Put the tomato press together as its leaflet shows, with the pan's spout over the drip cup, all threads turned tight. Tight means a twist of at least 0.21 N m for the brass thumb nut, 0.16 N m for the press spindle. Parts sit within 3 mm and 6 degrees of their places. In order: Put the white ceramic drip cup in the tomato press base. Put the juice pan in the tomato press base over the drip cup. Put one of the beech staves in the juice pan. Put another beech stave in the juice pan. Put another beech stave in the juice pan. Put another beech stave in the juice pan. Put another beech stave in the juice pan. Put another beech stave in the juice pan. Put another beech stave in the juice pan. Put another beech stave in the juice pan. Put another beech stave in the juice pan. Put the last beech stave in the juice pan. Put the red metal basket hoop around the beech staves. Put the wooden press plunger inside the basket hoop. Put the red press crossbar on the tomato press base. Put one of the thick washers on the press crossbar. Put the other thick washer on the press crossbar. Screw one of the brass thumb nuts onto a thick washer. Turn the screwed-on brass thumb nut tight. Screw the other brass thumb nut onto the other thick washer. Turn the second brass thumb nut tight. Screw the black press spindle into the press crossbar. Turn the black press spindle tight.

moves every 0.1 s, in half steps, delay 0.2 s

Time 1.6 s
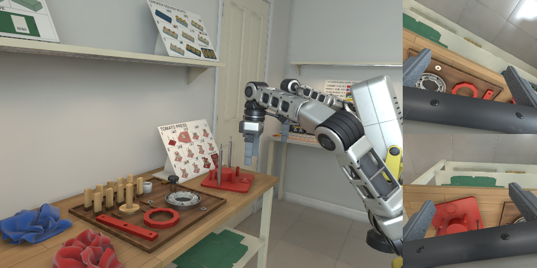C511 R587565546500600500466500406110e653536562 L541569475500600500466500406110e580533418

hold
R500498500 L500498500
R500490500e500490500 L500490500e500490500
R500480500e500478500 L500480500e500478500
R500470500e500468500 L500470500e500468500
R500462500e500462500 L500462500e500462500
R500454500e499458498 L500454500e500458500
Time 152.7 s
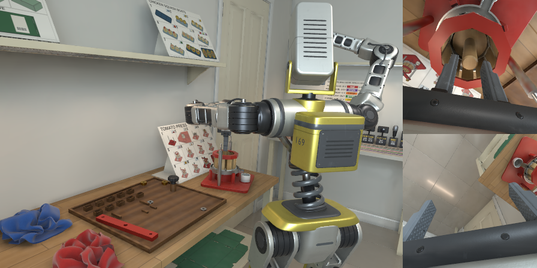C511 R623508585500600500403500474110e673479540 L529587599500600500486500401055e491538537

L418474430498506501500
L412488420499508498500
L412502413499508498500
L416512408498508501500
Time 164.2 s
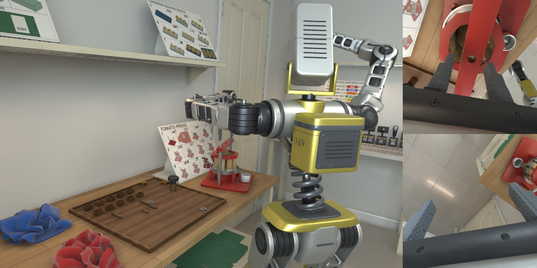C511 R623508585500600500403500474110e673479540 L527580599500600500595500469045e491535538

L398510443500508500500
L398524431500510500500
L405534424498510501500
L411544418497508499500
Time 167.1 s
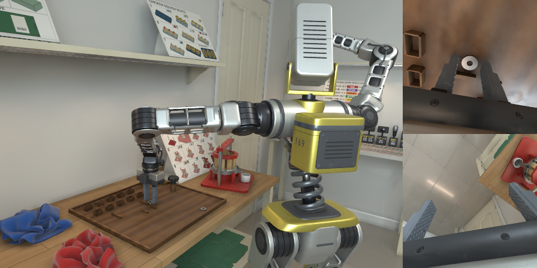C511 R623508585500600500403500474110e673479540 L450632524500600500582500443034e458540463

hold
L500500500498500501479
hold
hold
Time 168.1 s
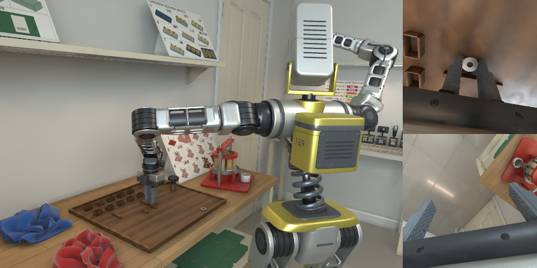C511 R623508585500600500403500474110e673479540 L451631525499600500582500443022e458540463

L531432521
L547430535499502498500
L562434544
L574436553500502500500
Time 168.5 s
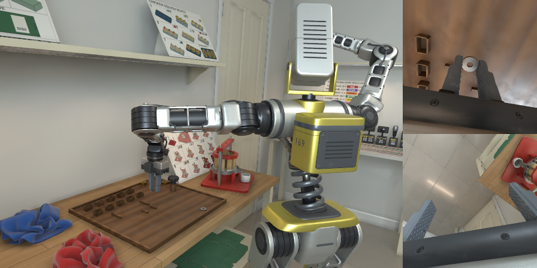C511 R623508585500600500403500474110e673479540 L459614530500600500582500443022e458538461

L583436560500502500500
L587438562e493506570
L589442563500502500500
L588442564
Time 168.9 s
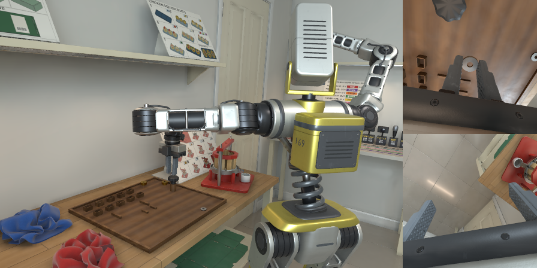C511 R623508585500600500404500474110e673479540 L477600543499600500581500442022e457540472

L589444563499502498500
L588442564
L589442563500502500500
L589442563e535484605
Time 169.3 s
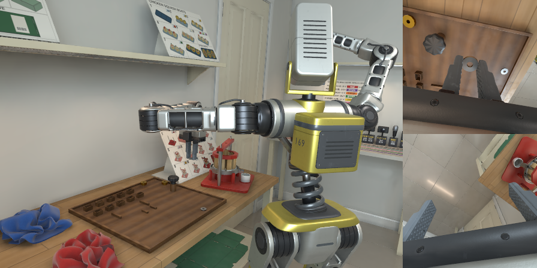C511 R623508585500600500403500474110e673479540 L495589555500600499581500441022e459540493

L587444562500502500500e542474601
L579450557
L569460549500502500500
L549478536
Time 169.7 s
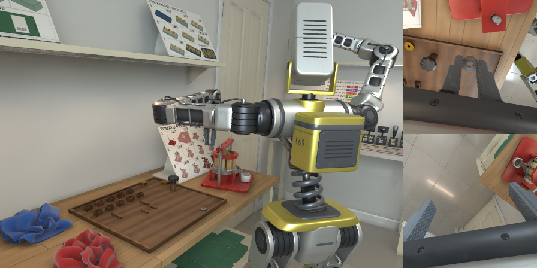C511 R623508585500600500403500474110e673479540 L514577568499600499580500440022e468536515

L530498522
L513504511
hold
hold
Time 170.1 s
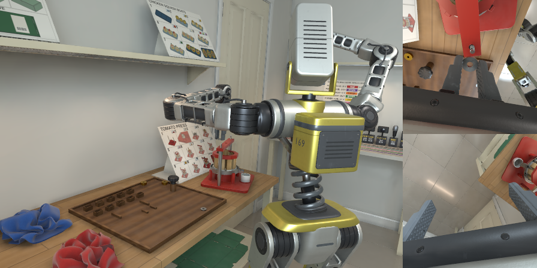C511 R623508585500600500404500474110e673479540 L522575574499600499579500439022e474535523

hold
L501502502
L502506503
L505508504
L506508506
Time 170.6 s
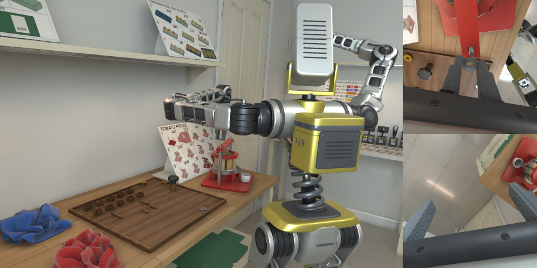C511 R623508585500600500403500474110e673479540 L522575574499600499579500439022e474535523

L506508506
L503510505
L501512502
L500512500
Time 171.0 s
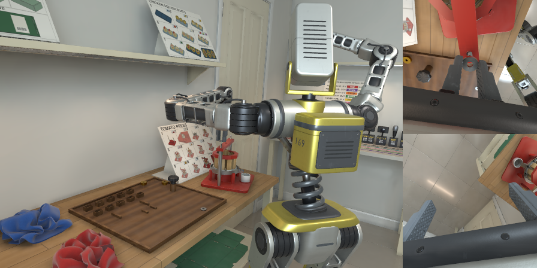C511 R623508585500600500403500474110e673479540 L523577575499600499579500439022e475536524

L499512498
L500510500
L500510500
L500512500
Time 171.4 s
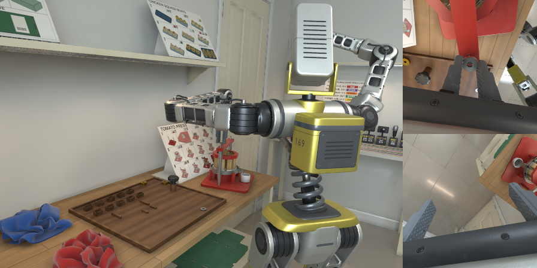C511 R623508585500600500403500474110e673479540 L523580575499600499579500439022e475537524

L500512500
L500512500
L500512500
L500510500
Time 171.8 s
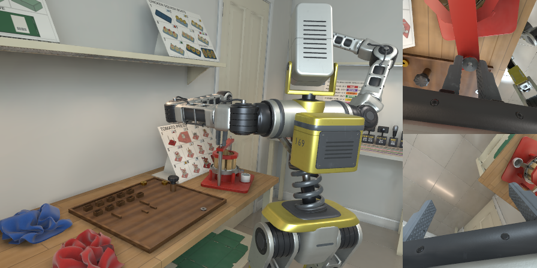C511 R623508585500600500403500474110e673479540 L523582575499600499579500439022e475538523

L500510500
hold
hold
L500504500500500500511
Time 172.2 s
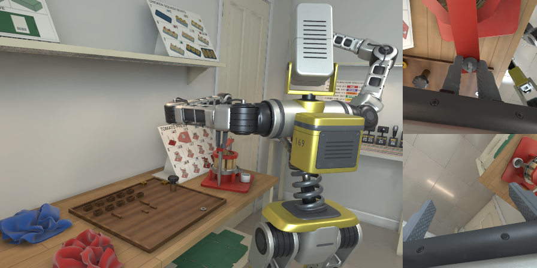C511 R623508585500600500403500474110e673479540 L523584575499600499579500439022e475539523

hold
L500502500
hold
hold
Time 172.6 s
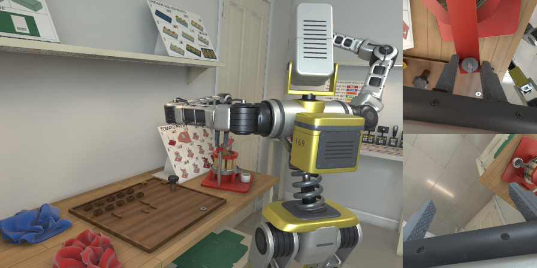C511 R623508585500600500403500474110e673479540 L523584575499600499579500439033e475539523

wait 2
L500484500
L500462500500500500512
L501438497500498500500
L502426492500492500500e503446501
L506444482500478500500e495452491
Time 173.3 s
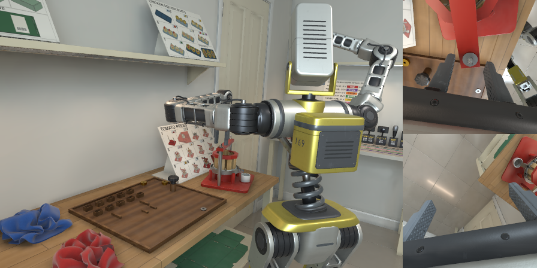C511 R623508585500600500403500474110e673479540 L523576575499600499580500440045e475536524

L507474470500464500500e493476488
L507504470499464498500
L505522478500474500500
L504520491500488500500
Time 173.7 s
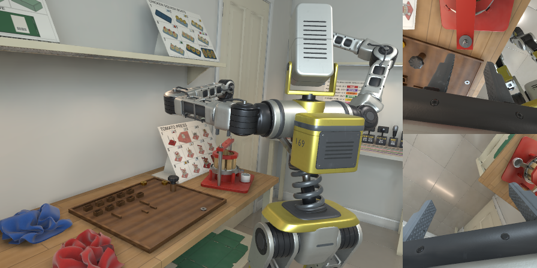C511 R623508585500600500403500474110e672480540 L524570569500600499592500461045e473529521

L501508497
hold
hold
hold
B500500506
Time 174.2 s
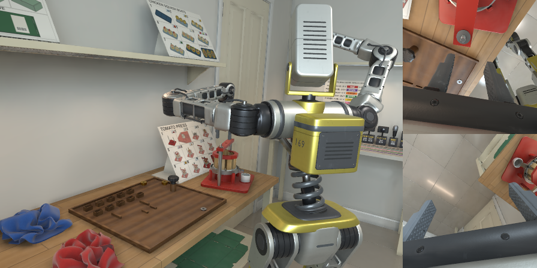C511 R623508585500600500404500474110e672480540 L525572569500600500593500463045e473530521

B500500519
L499500498500498500500 B500500534
R496500500 B500500547
L497500499 B500500558
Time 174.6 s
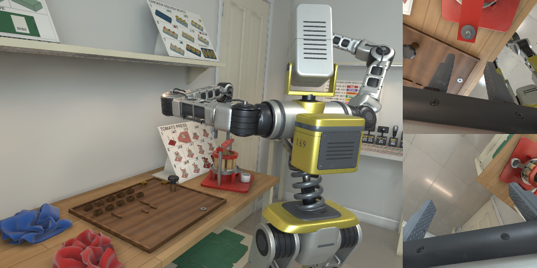C511 R617508586500600500405500469110e669480544 L520572565500600499595500469045e471530514

B500500566
B500500570
B500500570
B500500567
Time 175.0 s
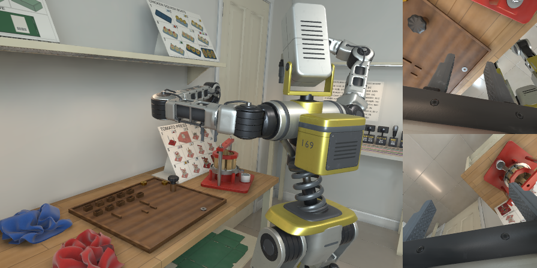C511 R595508590500600500413500451110e654480559 L504572550500600499599500488045e466530490

B500500560
B500500550
B500500537
B500500523
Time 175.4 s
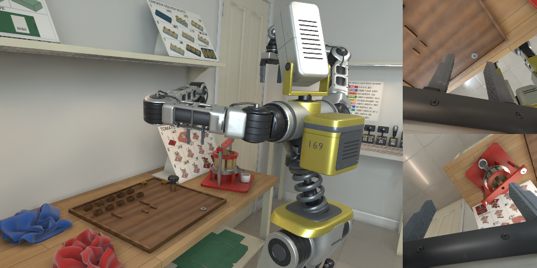C511 R572508589500600500425500434110e638480569 L491572531500600500600500508045e465530467

R503500501 L501500502 B500500509
L502500503
hold
L500500500
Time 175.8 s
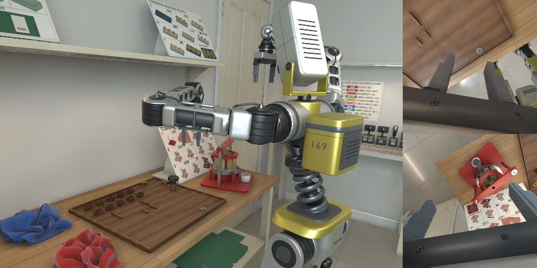C511 R569508588500600500426500432110e634480571 L490572529500600499599500511045e466530463

R500500500
hold
hold
L506516494500490500500
L513536487500478500500
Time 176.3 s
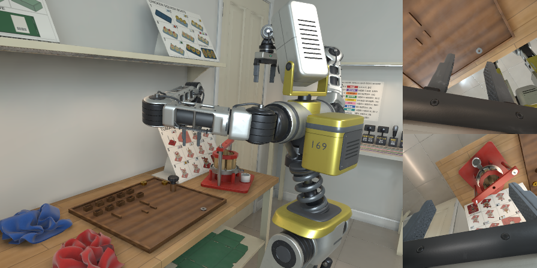C511 R569508588500600500426500432110e634480571 L490572529500600499599500511045e466530463

L520560479500466500500
L527578472500456500500
L532596464500446500500
L536606462502440499500
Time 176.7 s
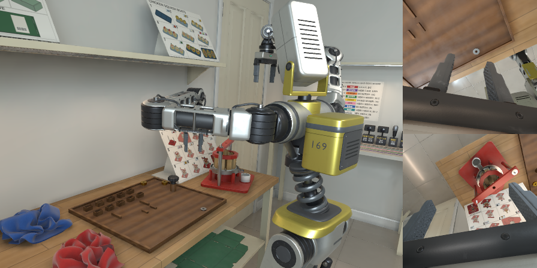C511 R569508588500600500426500432110e634480571 L493582526500600499595500531045e465536459

L534610463502442499500
L531608467500446500500
L526598473500456500500
L520584479501466502500e507538491
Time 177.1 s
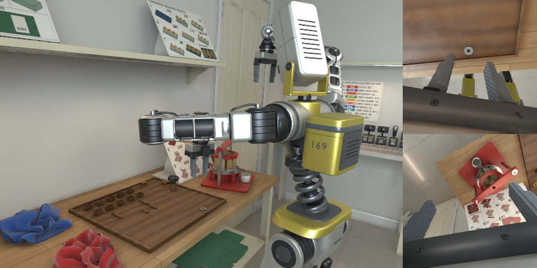C511 R569508588500600500426500432110e634480571 L501605517500600500574500568045e466548454

L513562487501480502500e505526497
L506540494500492500500e504514502
L502520499e503510501
Le501506497
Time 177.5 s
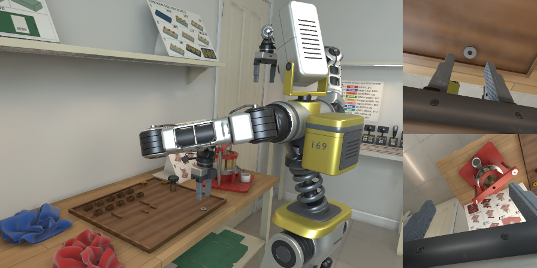C511 R569508588500600500426500432110e634480571 L504622513500600500557500582045e467554454

hold
hold
L499518498500500500489
L499536498
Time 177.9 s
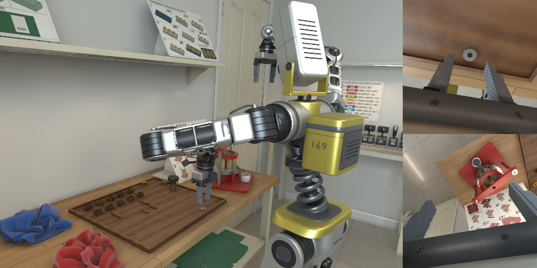C511 R569508588500600500426500432110e634480571 L504623513500600500557500582045e467555453

L500538500
L500532500
L501520502
L501508502
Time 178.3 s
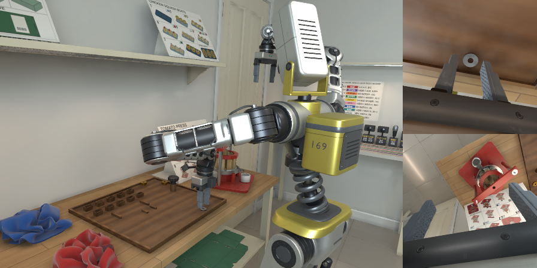C511 R569508588500600500426500432110e634480571 L504631513500600500557500582034e468558454

L500502500
hold
L500500500500500500479
hold
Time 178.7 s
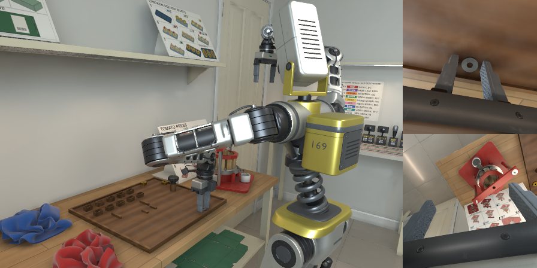C511 R569508588500600500426500432110e634480571 L504632513500600500557500582034e468559454

hold
hold
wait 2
L500480500
L497458502
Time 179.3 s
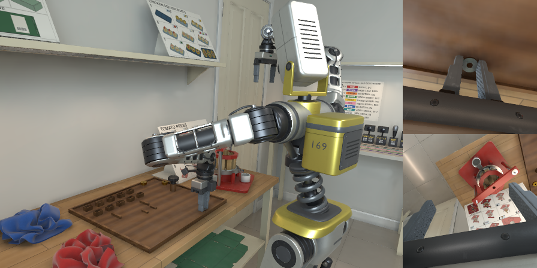C511 R569508588500600500426500432110e634480571 L504632513500600500557500582022e468559454

L488440512500496500500
L477430523500494500500e491462508
L465426535500494500500e491456517
L454424544500492500500
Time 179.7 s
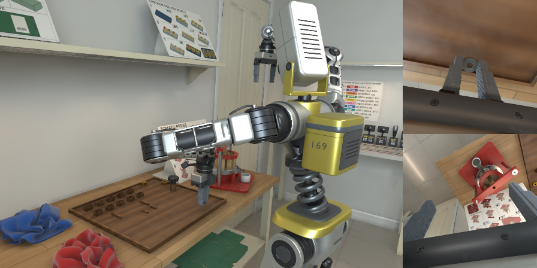C511 R569508588500600500426500432110e634480571 L503622515500600500555500583022e467553454

L444422555500490500500
L438422563500488500500
L434424568498486501500
L432426569500486500500
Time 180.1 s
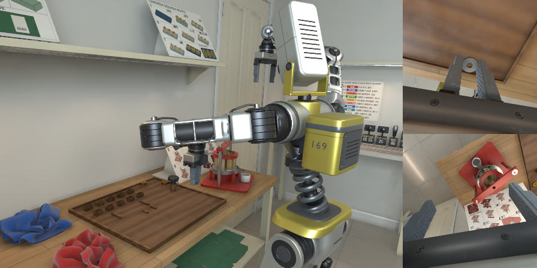C511 R569508588500600500426500432110e634480571 L492605526500600500550500587022e466545460

L430424570500488500500
L430424570501488502500
L432426569501486502500
L433428566501486502500
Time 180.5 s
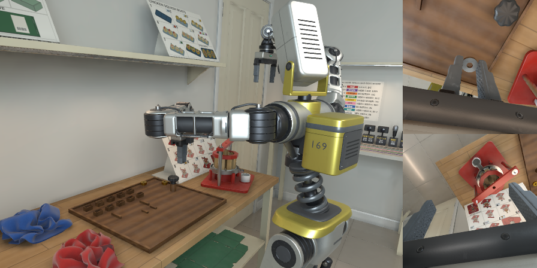C511 R569508588500600500426500432110e634480571 L477588542501600500541500591022e468537472

L437436562501488502500
L444448555501490502500
L459472541499492503500
L473492525500494504500
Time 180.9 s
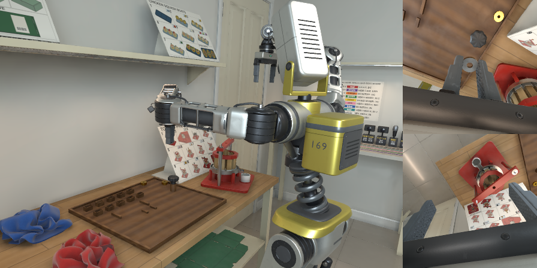C511 R569508588500600500426500432110e634480571 L463573556501600500532500595022e475529487

L486502511
L495502503
hold
hold
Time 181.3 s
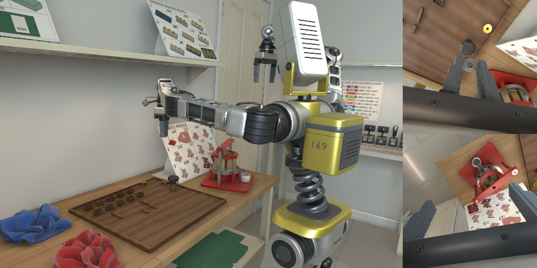C511 R569508588500600500426500432110e634480571 L458571561500600500528500596022e479528492

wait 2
B500500497
B500500488
B500500476
R503500501 B500500463
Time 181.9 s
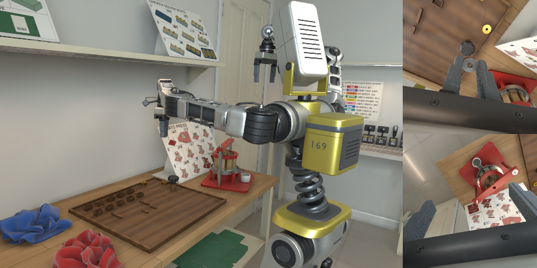C511 R571508589500600500425500433110e636480571 L459571562499600500530500596022e479528494

L502500503 B500500452
R503500501 B500500443
B500500436
B500500430
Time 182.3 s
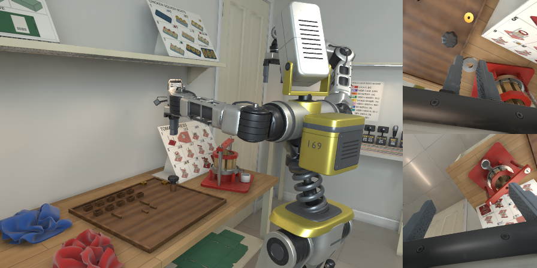C511 R587508590500600500417500444110e648480563 L473571580500600500543500590022e483528509

L503498501 B500500427
B500500426
B500500427
B500500430
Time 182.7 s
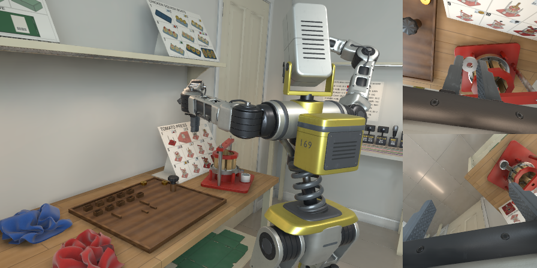C511 R612508588500600500407500464110e666480548 L499571603499600500562500579022e493528532

B500500435
B500500442
L497500499 B500500452
B500500463
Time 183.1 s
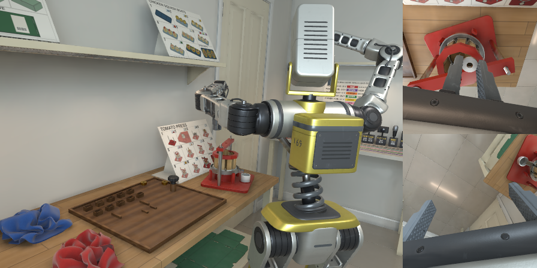C511 R634508581500600500401500484110e679480531 L526571618499600500576500565022e506528550

B500500475
L497502499 B500500487
R497500502
L497500499
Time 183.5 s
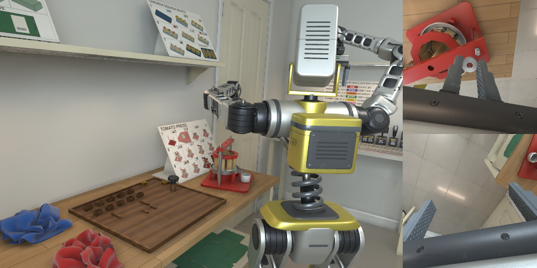C511 R642508576500600500400500492110e683480523 L538571623499600500581500558022e511528557

hold
hold
hold
L508500502500502500500
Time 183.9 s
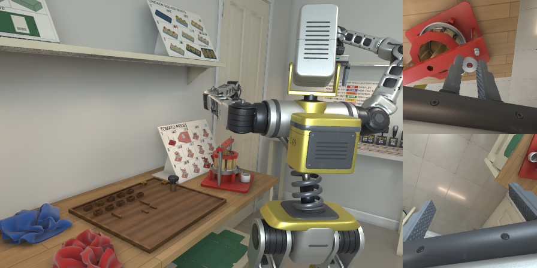C511 R642508577500600500400500492110e682480523 L537571623500600500581500558022e511528557

L515504505
L515516505500502500500
L509526504
L504518502
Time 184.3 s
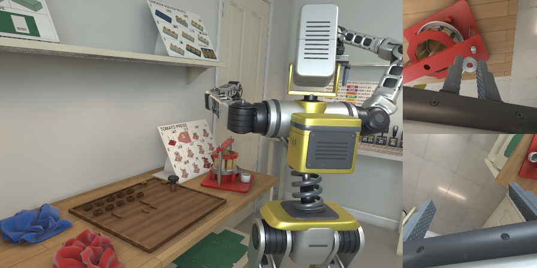C511 R642508577500600500400500492110e682480523 L540572624500600500582500557022e513528557

hold
hold
L500500500
L498504504
L494506506
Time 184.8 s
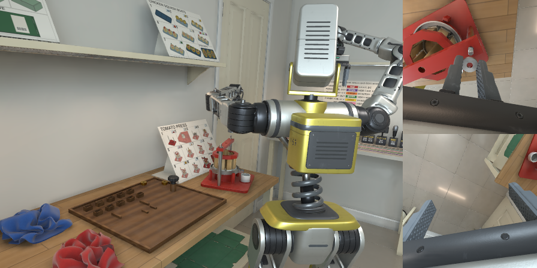C511 R642508577500600500400500492110e682480523 L540575624500600500582500557022e514530557

L495508508
L497508507
L498508504
L497510502
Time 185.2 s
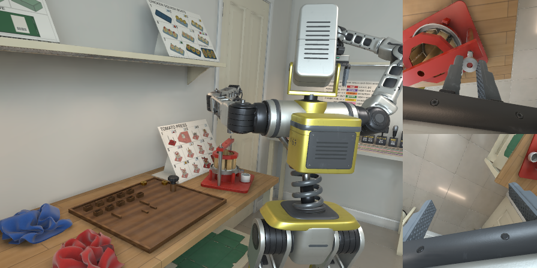C511 R642508577500600500400500492110e682480523 L539576625500600500582500557022e515530558

L498512501
L500512500
L500510500
L500510500
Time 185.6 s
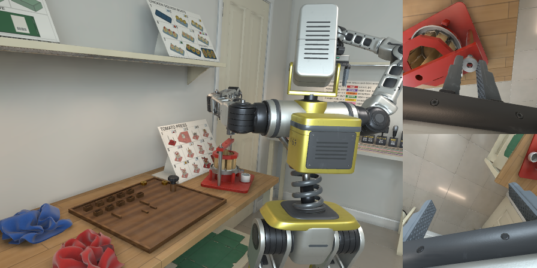C511 R642508577500600500400500492110e682480523 L539579626500600500582500557022e515531558

L500512500
L500512500
L500512500
L500512500
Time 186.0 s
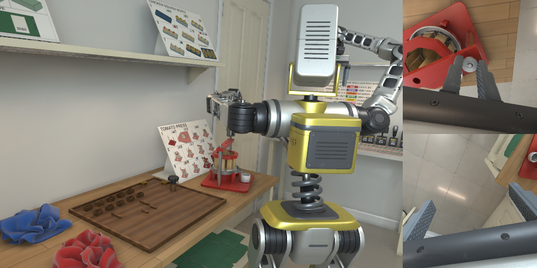C511 R642508577500600500400500492110e682480523 L539581626500600500582500557022e514533558

L500510500
L500510500
L500510500
hold
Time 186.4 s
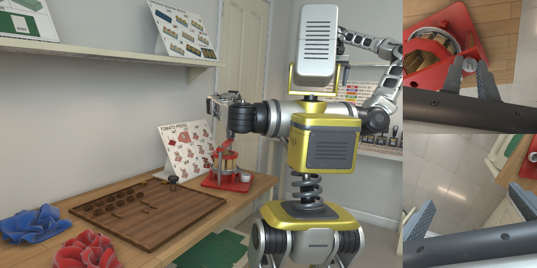C511 R642508577500600500400500492110e682480523 L539583626500600500582500557022e514534558

hold
hold
L500502500499500498512
hold
hold
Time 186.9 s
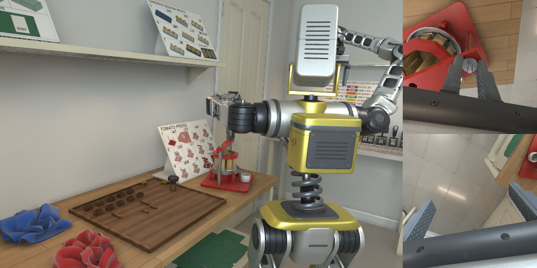C511 R642508577500600500400500492110e682480523 L539584626500600500582500557033e514534558

hold
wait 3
L500486500
L500468500
L497446495500498500500
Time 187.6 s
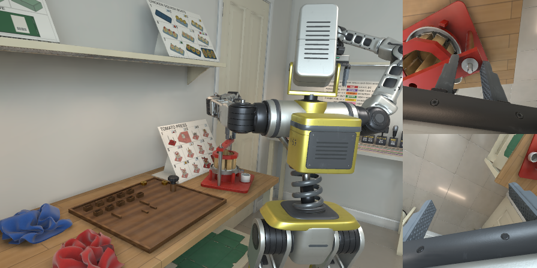C511 R642508577500600500400500492110e682480523 L539582626500600500582500557034e514534558

L493434488500492500517
L479446468500478500500
L463472446500462500500
L443502429500448500500
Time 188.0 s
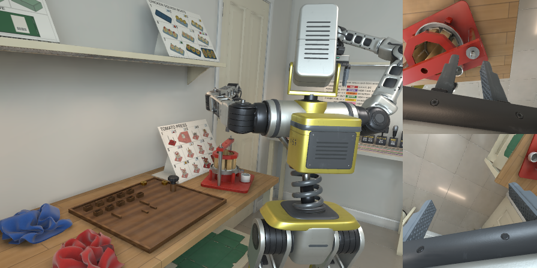C511 R642508577500600500400500492110e682480523 L536570621500600500575500566051e510528556

L426524421500436500500
L415536421497430499500
L407538427497428499500
L401538436499426498500
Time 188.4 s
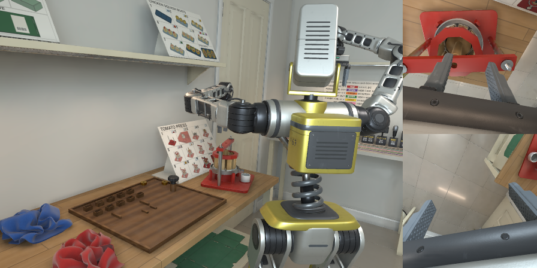C511 R642508577500600500400500492110e682480523 L521574606500600501542499591051e486532544

L397538441500426500500
L395538446498428501500
L395538449497428499500
L395538449499428498500
